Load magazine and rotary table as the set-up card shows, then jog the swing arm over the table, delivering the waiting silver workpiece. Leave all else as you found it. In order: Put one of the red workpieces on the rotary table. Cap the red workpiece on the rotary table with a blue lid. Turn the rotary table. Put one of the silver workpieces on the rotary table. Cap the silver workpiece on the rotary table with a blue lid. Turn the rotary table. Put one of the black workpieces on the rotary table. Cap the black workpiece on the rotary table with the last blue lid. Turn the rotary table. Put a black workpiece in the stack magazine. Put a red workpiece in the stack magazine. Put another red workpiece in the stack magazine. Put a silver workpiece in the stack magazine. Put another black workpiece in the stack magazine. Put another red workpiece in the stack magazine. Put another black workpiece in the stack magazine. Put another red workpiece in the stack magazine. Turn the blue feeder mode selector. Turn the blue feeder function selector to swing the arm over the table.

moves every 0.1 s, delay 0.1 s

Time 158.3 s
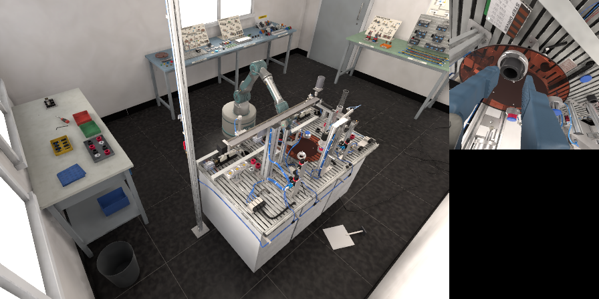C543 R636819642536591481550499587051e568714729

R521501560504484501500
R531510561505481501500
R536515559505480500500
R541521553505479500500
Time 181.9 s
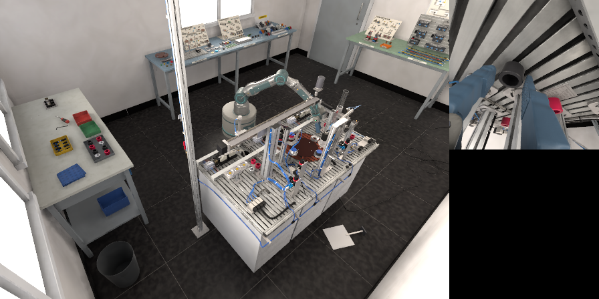C543 R723857705538591485537500593039e622745740

hold
hold
R499498500500500500492
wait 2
R495486502
R490473504
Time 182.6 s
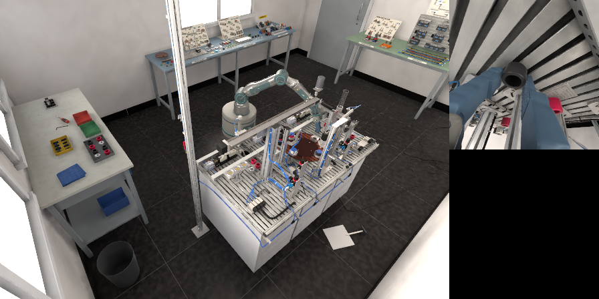C543 R723855705538591485537500593039e622743740

R484462507
R481457511
R479450519
R478446525
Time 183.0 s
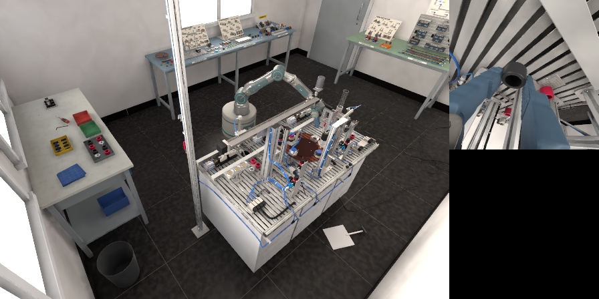C543 R716840708538591485537500593039e611730745

R479448525
R482455522
R487467516
R491477510
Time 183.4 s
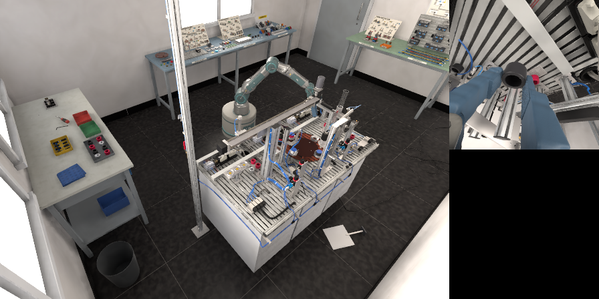C543 R708819719539591485537500593039e599720752

R495489505
R498495502
hold
hold
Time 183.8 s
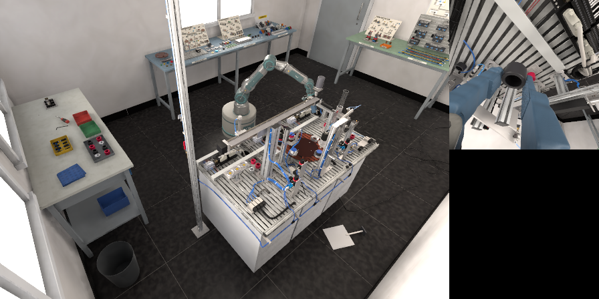C543 R707815720538591485537500593039e597719753

hold
R499494500e502497500
R499487500e502490500
R498479500e501483500
R498474501e500480500
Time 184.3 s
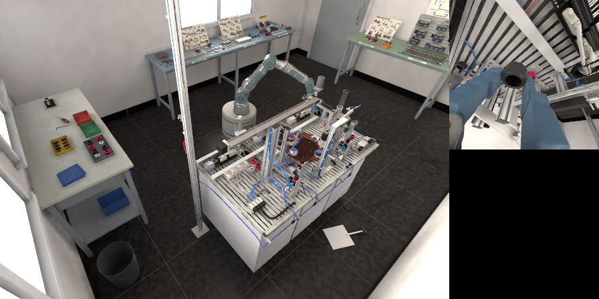C543 R707812720538591485537500593039e597714753

R498473501e501480500
R499477500e502481499
R499478500e503481499
R499478500e502481499
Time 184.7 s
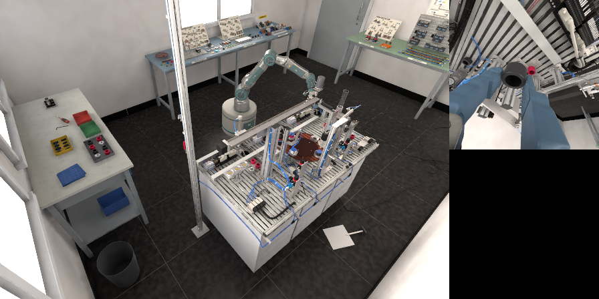C543 R707802720538591485537500593039e597705753

R499478500e502481499
R498479500e502481499
R498481500e503481499
R499486500e504484499
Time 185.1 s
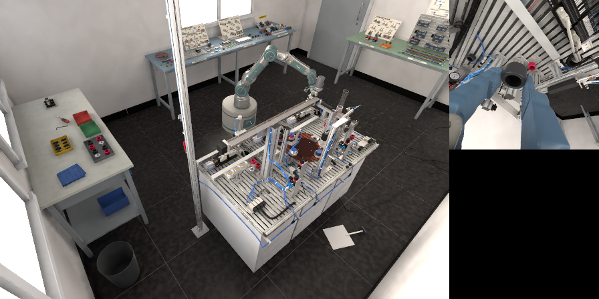C543 R707793720538591485537500593039e597696753

hold
hold
hold
hold
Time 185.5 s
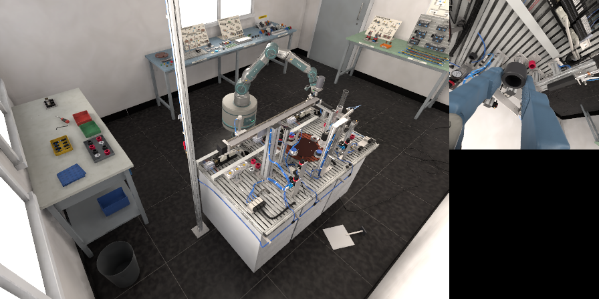C543 R707791720538591485537500593039e597694753

R498497501
B500501500
B501509501
B502523502
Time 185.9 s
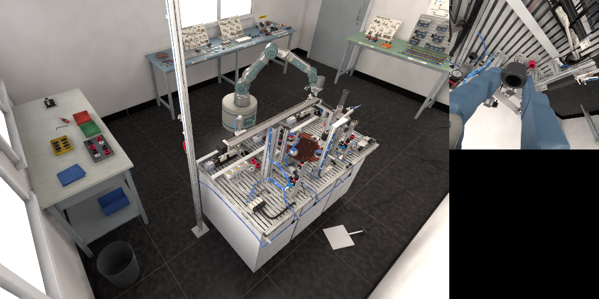C543 R707790721538591485537500593039e598694754

B503538503
B504549503
B504555504
B504556504
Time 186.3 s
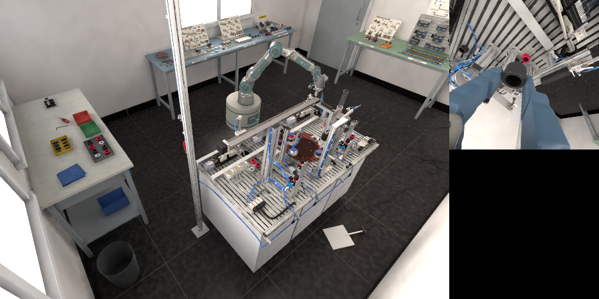C543 R723791732538591485536500593039e615694765

B504553504
B504546504
B503535503
B502520501
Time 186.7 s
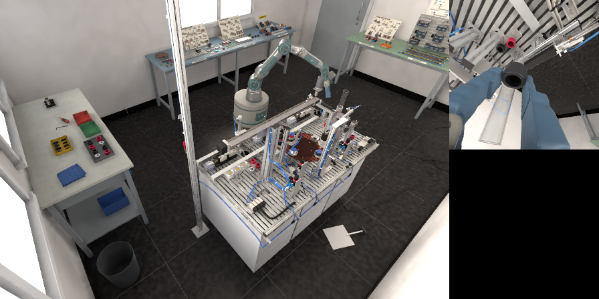C543 R742791746538591486535500594039e632694777

hold
hold
hold
hold
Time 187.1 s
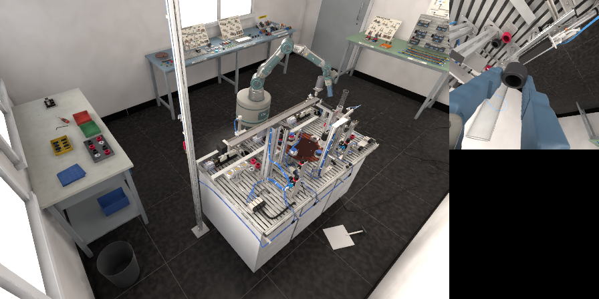C543 R744790747538591486535500594039e633694777

R504489499500499500500
R508475495500497500500
R515463493500495500500
R521457493500494501500
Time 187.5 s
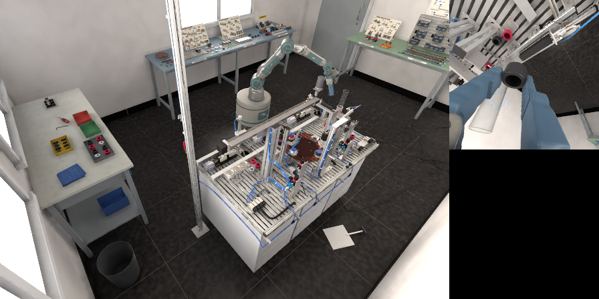C543 R747784746538591487532500595039e634695776

R525452492500491501500
R527451493500489500500
R525457495500487499500
R522466497500485499500
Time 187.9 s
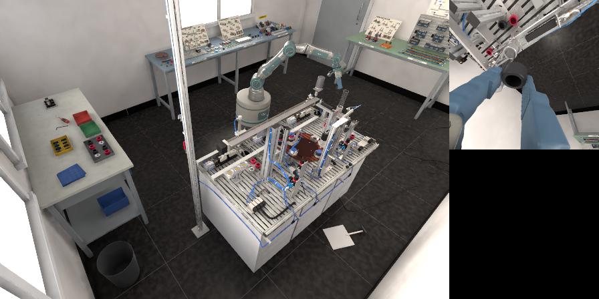C543 R759764743539592493518500598039e642701773

R516478498500487499500
R509488499500491499500
R502494500500495499500
hold
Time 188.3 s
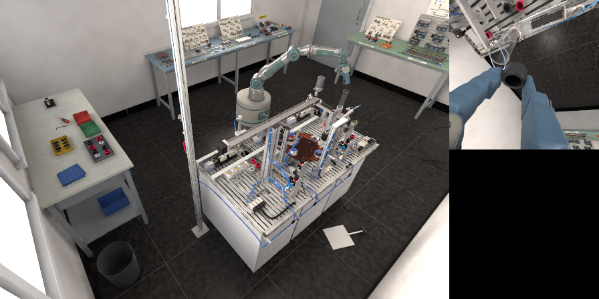C543 R765756742540592499501500600039e648706770

R498498501500500499500
hold
hold
R499503489
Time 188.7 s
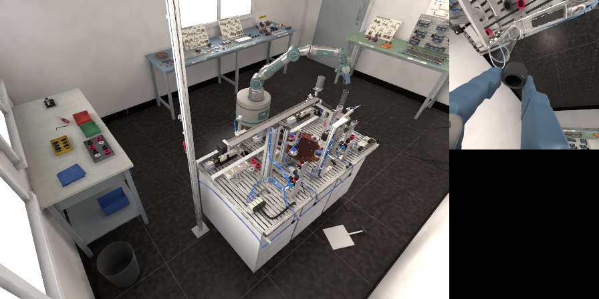C543 R765756742541591500500500600039e648706770

R500509478
R501513474
R500515477500500499500
R499513485
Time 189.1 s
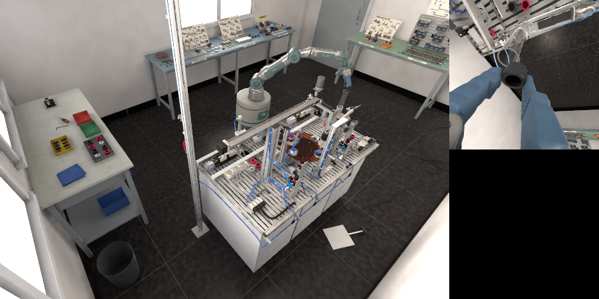C543 R766761733541591500500500600039e650710765

R498512493
R498510498
R499507500
R498505501
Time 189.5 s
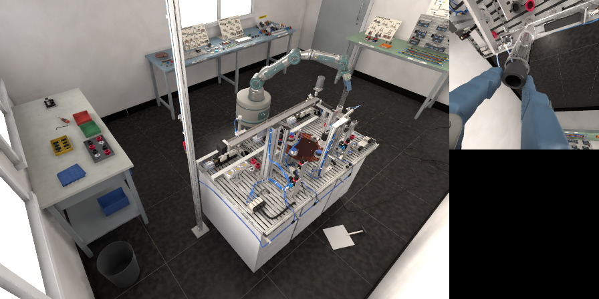C543 R766766730541591500500500600039e650710764

R498504501
R498501500
hold
hold
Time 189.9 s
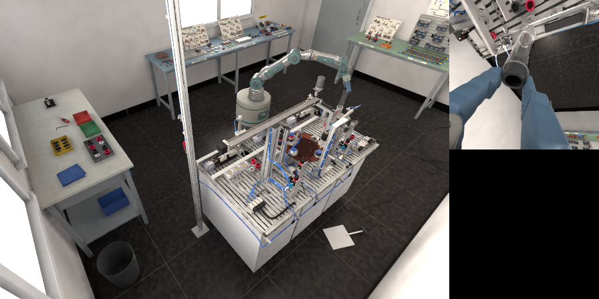C543 R766768730541591500500500600039e650710764

hold
R498499501500500500509
hold
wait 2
R498499501500500500510
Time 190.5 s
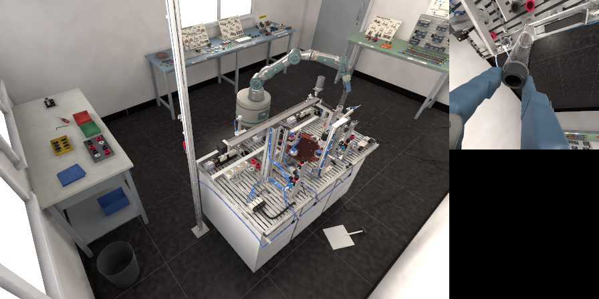C543 R766768730541591500500500600039e650710764

R498499501500500500505
hold
hold
hold
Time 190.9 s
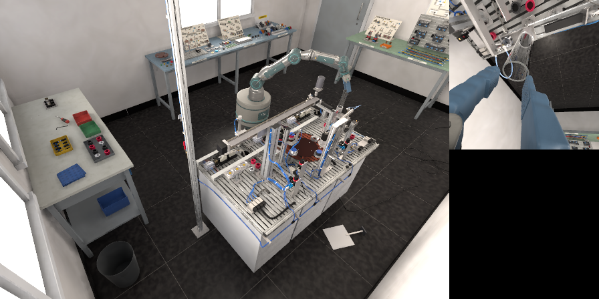C543 R766768730541591499500500600044e650710764

hold
R498493501
R498484503
R492479510
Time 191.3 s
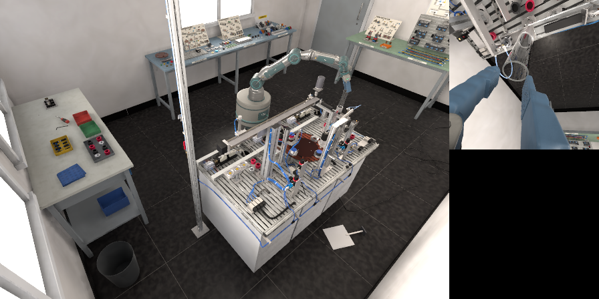C543 R766767731541591500500500600044e650710765

R481482521
R466490521500501500506
R452500510500502501500
R442510492500502502500
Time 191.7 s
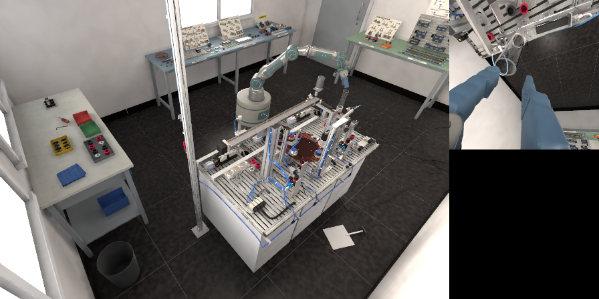C543 R756762738541591499501500600050e636697770

R438518477500503503500
R438521469501504503500
R438522467501504503500
R438522466500504504500
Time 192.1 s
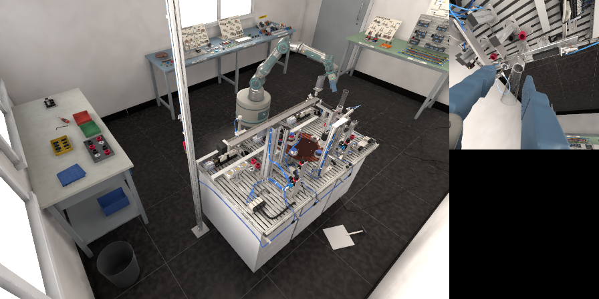C543 R730770728539592498506500600050e619688770

R438522466500504504500
R438522466501503503500
R438522466501503502500
R438521465501504502500
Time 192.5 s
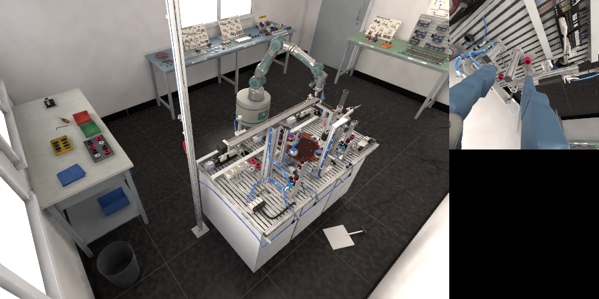C543 R703780713535594497511499599050e608685768

R439521465501504503500
R440522464501504503500
R441523463501504502500
R441523463501504502500
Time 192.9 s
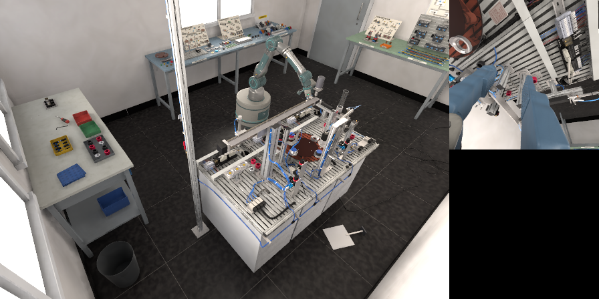C543 R677790697533594497517497598050e601684763

R441522463501504502500
R441521462501504501500
R441522461501504501500
R442523460500504501500
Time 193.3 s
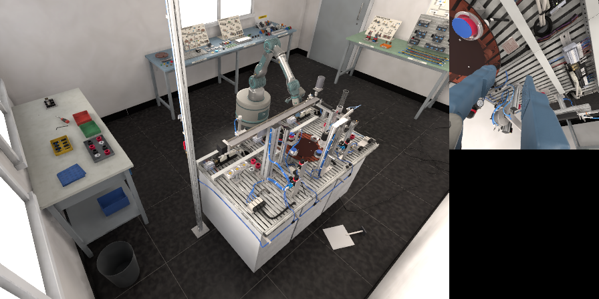C543 R652800680532595498523495597050e596687753

R443523460500504501500
R444522459501504501500
R444522459501504500500
R444522458500504500500
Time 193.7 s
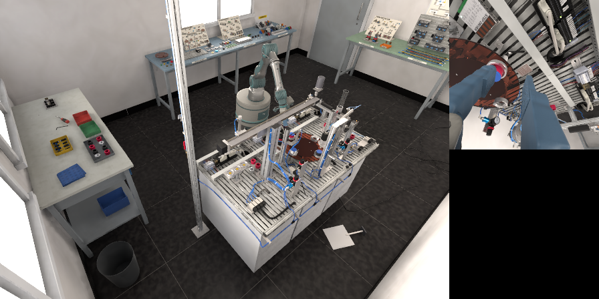C543 R627810663532595498528493596050e590693738

R445522458500504500500
R446522457500505500500
R445522457500505499500
R445522457500504499500
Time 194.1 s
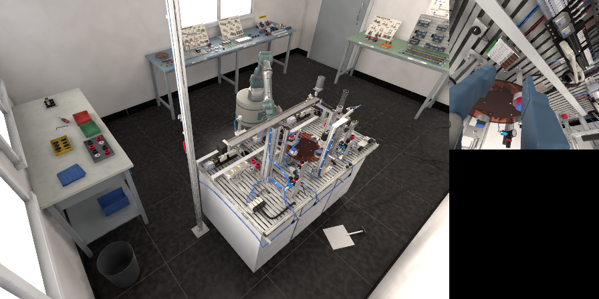C543 R603820644534594497534491593050e579705722

R446522456500504499500
R447522456499504499500
R446522456499505499500
R449521458499505499500
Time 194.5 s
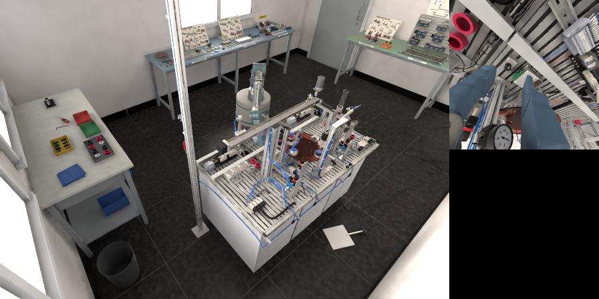C543 R579830625536593496539489591050e566723707

R455519462499504499500
R465514470498503499500
R475510479498502499500
R486505488
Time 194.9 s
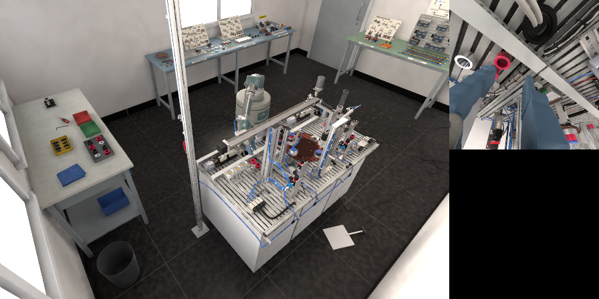C543 R561838610538592494544488589050e557741699

R495501496499501500500
hold
R500498501
hold
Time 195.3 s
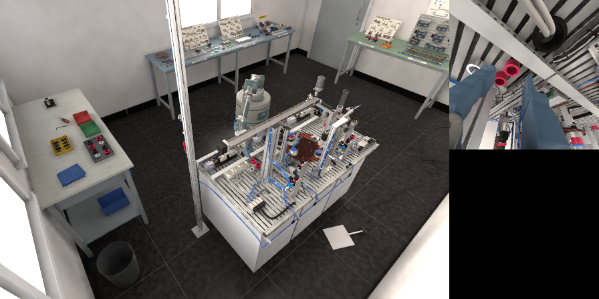C543 R559839608539592493545488589050e556743699

hold
hold
hold
R502498503
hold
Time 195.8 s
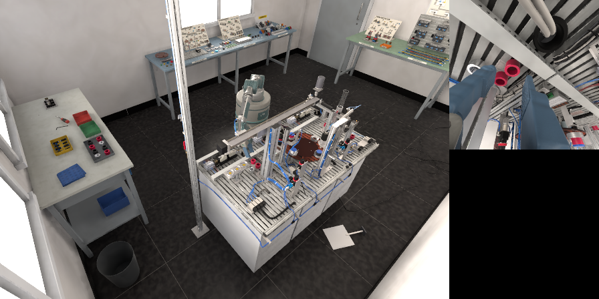C543 R559840608539592492545489589050e556743699

hold
hold
R506508497
R512518494
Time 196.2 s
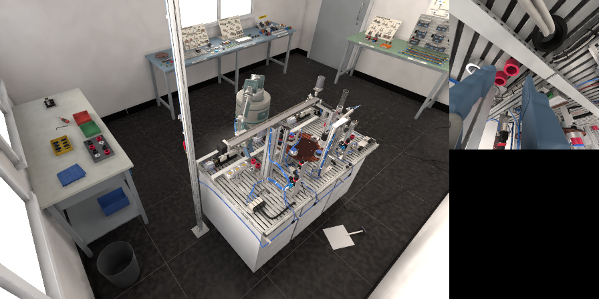C543 R560841608539592492545489589050e557744698

R514523493
R512520494
R510517498
R507513499
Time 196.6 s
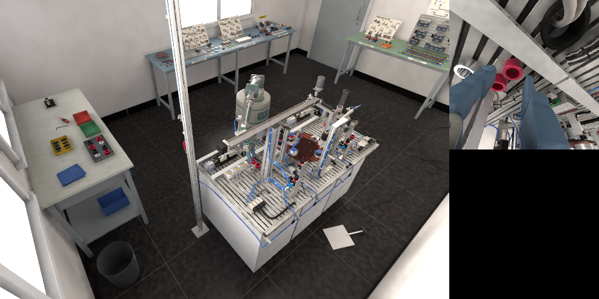C543 R566850605538592493544488589050e559752695

R505510500
R504507500
R503506500
R502505500500499500500
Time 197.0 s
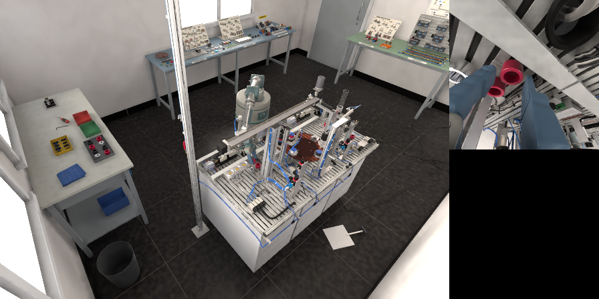C543 R567855604538592493545489589050e560755694

hold
hold
hold
R500498502500500500480
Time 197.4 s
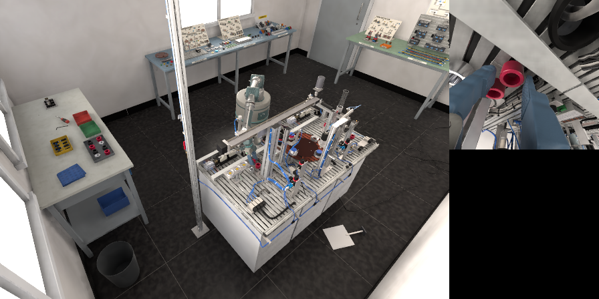C543 R568856604539592493544488589050e560756694

hold
hold
hold
hold
R501499501
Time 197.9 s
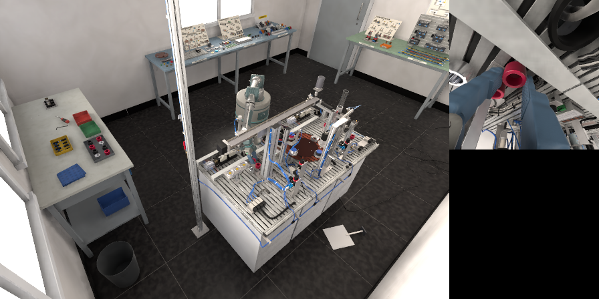C543 R568856604539592493544488589037e560756694

hold
hold
R500499502500500500504
hold
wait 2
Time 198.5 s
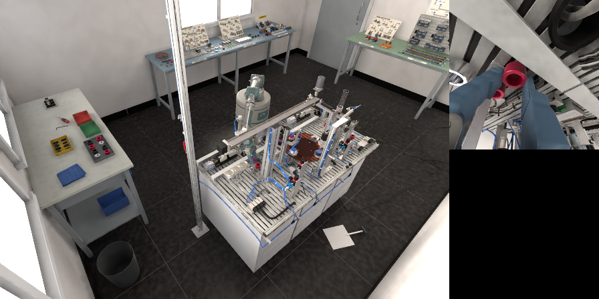C543 R568856604538592493544489589037e560756694

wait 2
R500489502
R498478503
R494466506
R495462513
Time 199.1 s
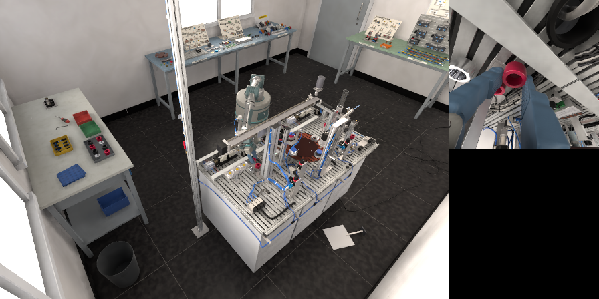C543 R567850604538592493544488589037e560750695

R512469529500498501500
R532481545500497501500
R545486552501496502500
R548485551501495502500
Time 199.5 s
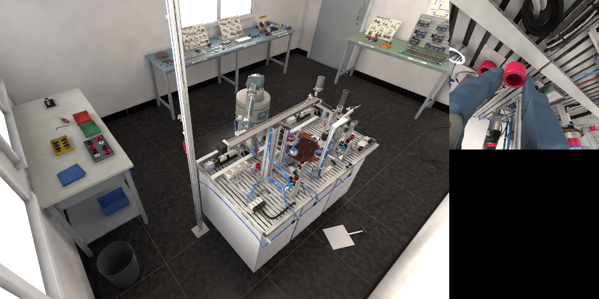C543 R575839618538592493542490590037e566727705

R551483547501495501500
R553480543501496501500
R555478540502496501500
R556476538501496500500
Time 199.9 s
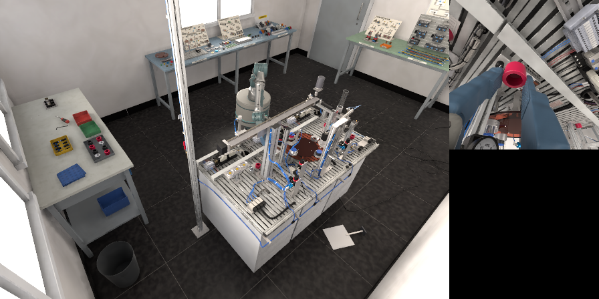C543 R597832638535594496537490593037e579710717

R556476537500496500500
R557475536501497500500
R557475535501497500500
R557475535500496500500
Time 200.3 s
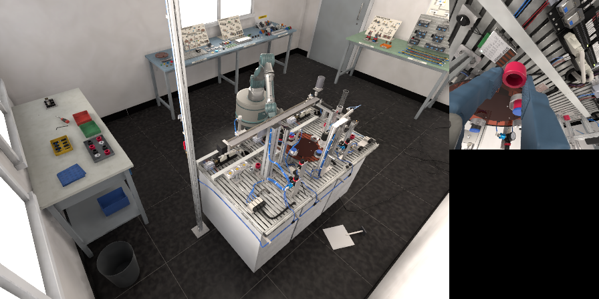C543 R621822654534594498532490594037e590699730

R558475534500496500500
R558474533500497500500
R558474533500497500500
R558473533500497499500
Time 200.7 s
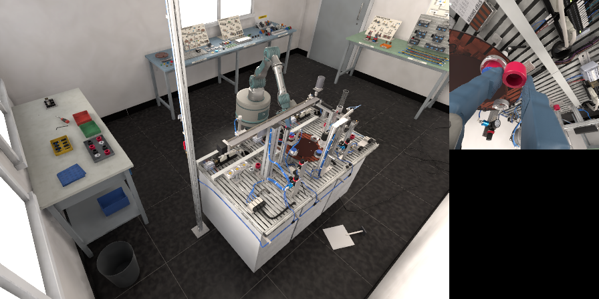C543 R646811668533594499528492596037e599692743

R558473532500497499500
R559473531500497499500
R559473530500497499500
R559472530500497499500
